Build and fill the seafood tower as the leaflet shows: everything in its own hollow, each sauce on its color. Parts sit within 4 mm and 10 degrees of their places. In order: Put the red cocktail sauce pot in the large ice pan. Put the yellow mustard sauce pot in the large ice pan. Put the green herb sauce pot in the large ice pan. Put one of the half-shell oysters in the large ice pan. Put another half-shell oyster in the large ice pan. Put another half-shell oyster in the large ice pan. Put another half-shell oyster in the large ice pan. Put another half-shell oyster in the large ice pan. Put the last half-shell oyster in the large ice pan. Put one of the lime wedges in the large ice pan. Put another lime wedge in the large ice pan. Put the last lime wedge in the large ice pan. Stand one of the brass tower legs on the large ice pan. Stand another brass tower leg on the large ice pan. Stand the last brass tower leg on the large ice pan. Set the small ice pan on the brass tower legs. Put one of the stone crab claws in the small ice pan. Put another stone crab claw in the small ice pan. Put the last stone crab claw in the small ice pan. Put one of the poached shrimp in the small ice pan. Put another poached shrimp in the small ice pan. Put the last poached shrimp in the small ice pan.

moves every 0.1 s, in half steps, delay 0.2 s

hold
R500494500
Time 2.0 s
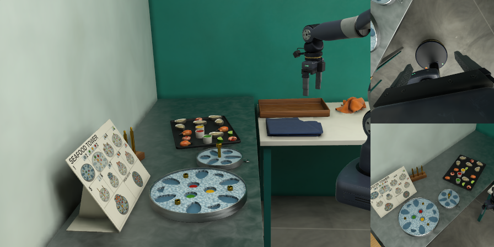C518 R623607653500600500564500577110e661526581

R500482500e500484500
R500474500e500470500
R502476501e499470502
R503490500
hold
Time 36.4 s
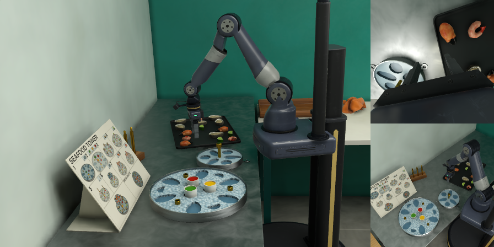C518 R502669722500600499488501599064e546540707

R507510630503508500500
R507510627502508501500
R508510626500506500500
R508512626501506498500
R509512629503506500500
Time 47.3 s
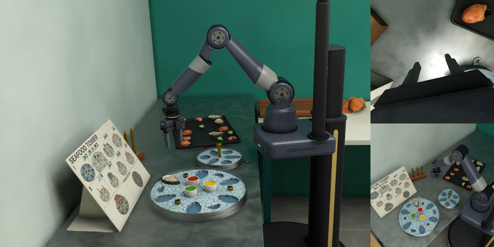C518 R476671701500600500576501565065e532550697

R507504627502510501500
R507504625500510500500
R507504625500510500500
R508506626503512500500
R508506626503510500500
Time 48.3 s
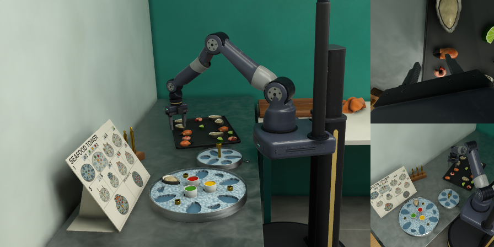C518 R480674770500600499587500549065e534565734

R504508582503504500500
R502506552
R502502524
R502498507500500500500
hold
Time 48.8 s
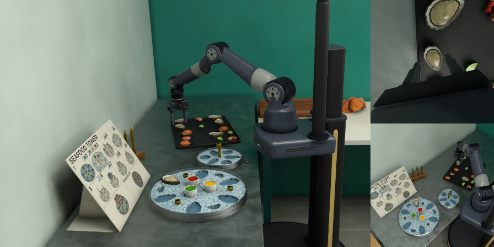C518 R481677792500600500589500546065e535576743

hold
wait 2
R501498496
hold
R501498496
hold
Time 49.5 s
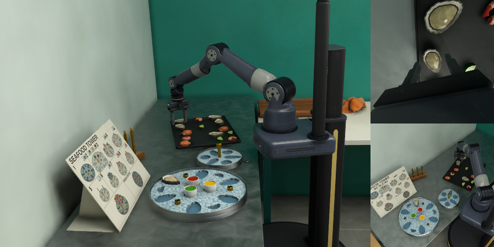C518 R481677792500600500589500546065e535576743

hold
hold
R503514500
R504526501500502500500
R504528501
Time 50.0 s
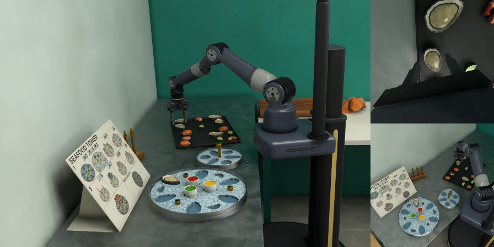C518 R481678792500600500589500546065e535576743

R503520500502500501480
R501512498
R501506498
R501502498
hold
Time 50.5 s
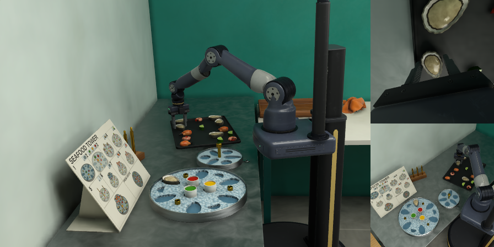C518 R481683792500600500589500545050e534579744

hold
R501500498500500500495
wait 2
R501482498
R503462492
R507444465500502500500
R512436433500504500500
R514444404500506500500
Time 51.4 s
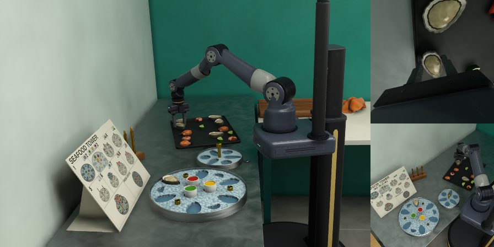C518 R481678791500600501589500545049e535573742

R517458384500508500500
R519472378498512499500
R520478376497514500500
R520486374497514500500
R520490374500516500500
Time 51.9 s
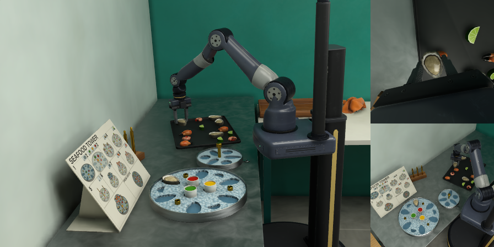C518 R485667763500600501593500538049e540552725

R519492375500516500500
R519492375498514499500
R520496376498514499500
R520498374498516499500
R520500376499516502500
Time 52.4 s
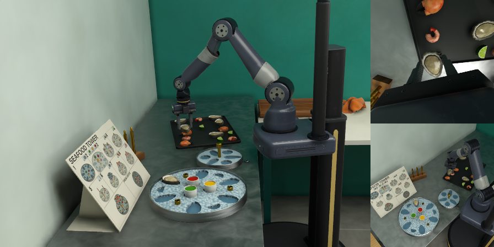C518 R490665728500600501597500524049e543542707

R519500375499514502500
R519502375497514500500
R519502375498516499500
R519504375498516499500
R520506374497514500500
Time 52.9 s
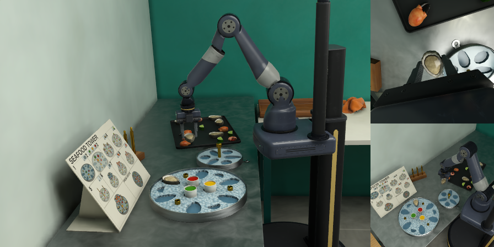C518 R496665695500600501599500510049e545538689

R518506377499514502500
R519508375500516500500
R518508377498514499500
R519510375497514500500
R518512380497512500500
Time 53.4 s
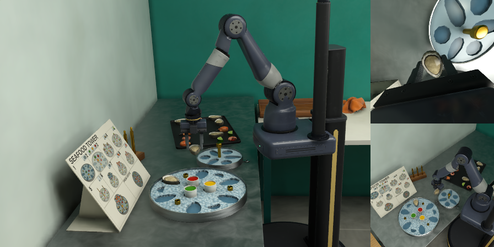C518 R501667661500600501600500496049e546539671

R515514393498510499500
R511514417
R506512447499504502500
R503506477
hold
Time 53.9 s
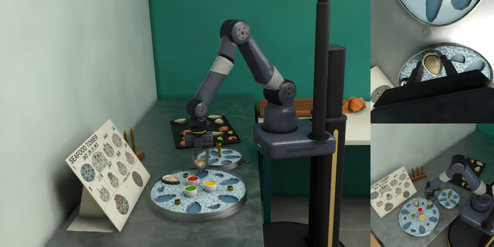C518 R505671633500600501599500487049e547544657

hold
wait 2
R500498503
R501498506
hold
hold
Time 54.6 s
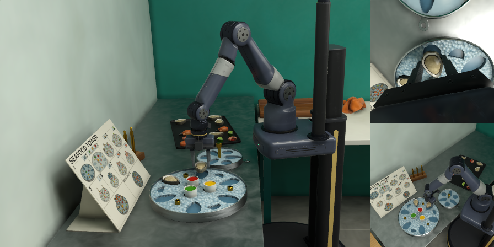C518 R505671632500600500599501486049e547544657

hold
R500510503
R502522504498498499500
R502526504
R502522504500500500500
